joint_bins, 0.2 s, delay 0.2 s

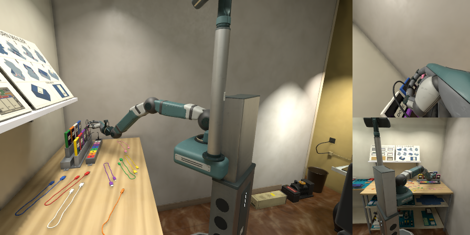R joints -14 75 57 -48 85, 881 246 185, 63 78 3, 77 -62 13, 0, tips 19 37 106, 21 59 109, 6 45 62. Torso joints 650. Base. Camera -344 781 501, 61 -77 -20, -78 -62 3

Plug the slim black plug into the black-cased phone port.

128 131 119 137 133 0 128 128 128 128 128 128 128 128 128 128 128 128 128
